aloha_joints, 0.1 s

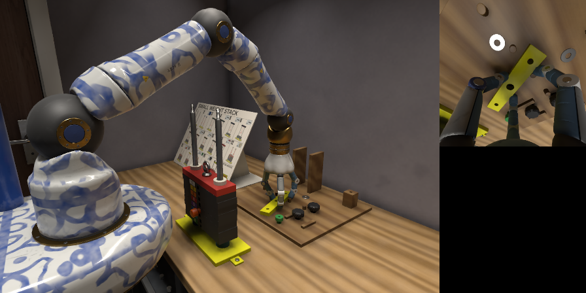R joints -5 56 2 82 -3 42 77, 602 63 29, 0 0 -100, 37 -93 0, 53, tips 0 -17 148, 38 24 146, -35 22 146. Torso joints 578. Base. Camera 31 -518 431, 51 81 -28, 84 -54 -3
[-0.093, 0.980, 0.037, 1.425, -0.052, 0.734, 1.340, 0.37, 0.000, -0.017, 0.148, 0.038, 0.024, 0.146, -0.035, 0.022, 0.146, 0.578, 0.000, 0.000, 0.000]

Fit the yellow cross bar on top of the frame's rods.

[-0.078, 0.957, 0.062, 1.434, -0.083, 0.751, 1.365, 0.27, 0.001, 0.008, 0.135, 0.027, 0.002, 0.141, -0.033, 0.004, 0.143, 0.579, 0.000, 0.000, 0.000]
